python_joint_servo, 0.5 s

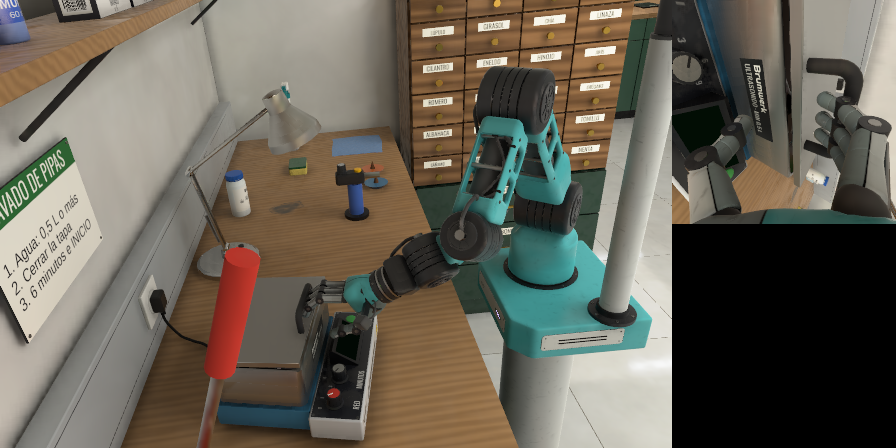R joints -51 35 114 47 -3 48, 518 259 151, 82 -16 -56, 55 -10 83, 57, tips 0 -37 122, 19 35 123, 0 35 123, -19 35 124. Camera 468 985 740, 1 -88 -48, -100 4 -9
arm.servo_j([-0.887, 0.603, 1.991, 0.822, -0.046, 0.843])
arm.gripper.move(0.057)
arm.move_thumb(0.000, -0.037, 0.122)
arm.move_index(0.019, 0.035, 0.123)
arm.move_middle(0.000, 0.035, 0.123)
arm.move_ring(-0.019, 0.035, 0.124)

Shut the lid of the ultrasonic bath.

arm.servo_j([-0.886, 0.611, 1.998, 0.820, -0.056, 0.853])
arm.gripper.move(0.058)
arm.move_index(0.019, 0.036, 0.123)
arm.move_middle(0.000, 0.036, 0.123)
arm.move_ring(-0.019, 0.038, 0.123)
